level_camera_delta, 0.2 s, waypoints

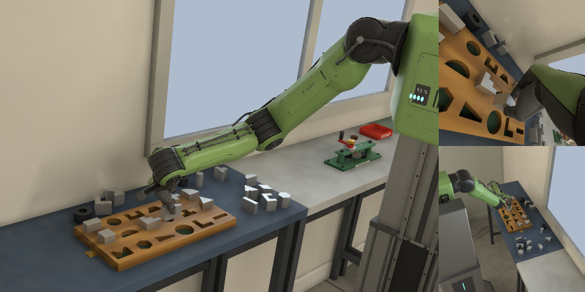R -50 694 1283, 39 89 26, -50 -3 86, 4, tips 15 32 124, 16 58 126, 7 45 63, -10 43 55. Camera 786, 4 37 93, 99 -12 0

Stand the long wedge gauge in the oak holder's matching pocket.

R492499456500491500496t502518494i503482493m500500501r500500500
